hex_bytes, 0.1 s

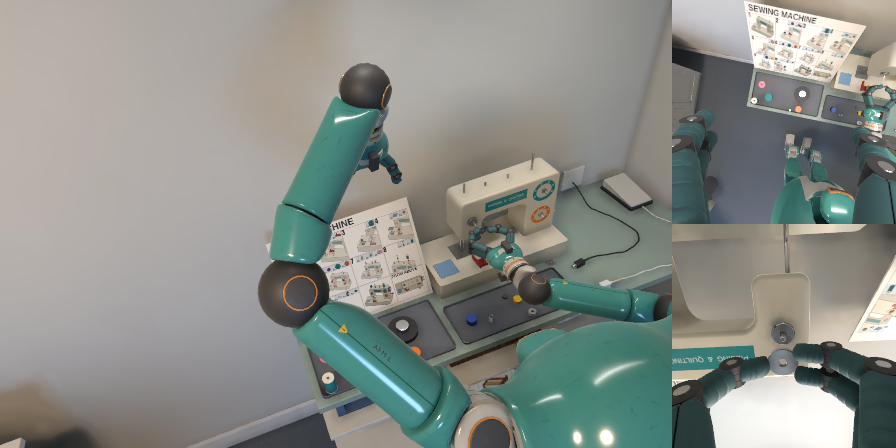R 243 927 959, -30 1 95, -95 0 -30, 20, tips 0 -21 129, 12 15 130, -12 16 131. L -44 534 689, -14 96 24, 90 2 44, 126, tips 0 75 145, 12 -74 147, -12 -74 147. Base. Camera 1136, -11 65 75, 99 17 0

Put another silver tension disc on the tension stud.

800800800800800800F5E800800800800800800800800800800800800800800800000800800800800800800800800800800800800
